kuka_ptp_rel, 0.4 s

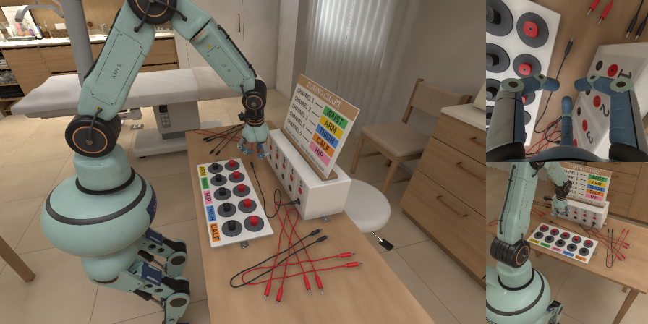R joints 1 22 112 23 34 -9, 458 51 104, 9 22 -97, 98 -20 5, 26, tips 0 -21 133, 18 10 133, -19 11 133. Torso joints 272. Base. Camera 232 -704 612, 18 80 -57, 97 -24 -2

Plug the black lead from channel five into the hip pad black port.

PTP_REL {A1 -10.71, A2 8.58, A3 -9.38, A4 -20.75, A5 6.39, A6 21.26}
GRIP(26.0)
